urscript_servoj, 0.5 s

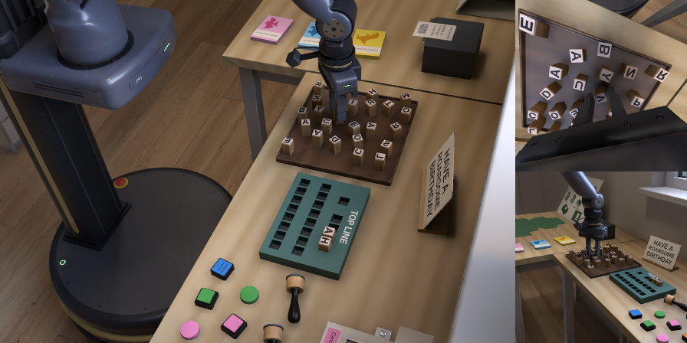R joints -10 63 76 0 41 -26, 564 89 36, 0 0 -100, -58 82 0, 28. Torso joints 547. Base. Camera 850 -839 869, -33 62 -72, 92 37 -10
servoj([-0.1722, 1.1043, 1.3209, 0.0066, 0.7096, -0.4454])
rq_move(191)
set_torso([0.547])
set_base([0.000, 0.000, 0.0000])

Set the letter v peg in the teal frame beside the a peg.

servoj([-0.1715, 1.1054, 1.3211, 0.0063, 0.7078, -0.4459])
rq_move(255)
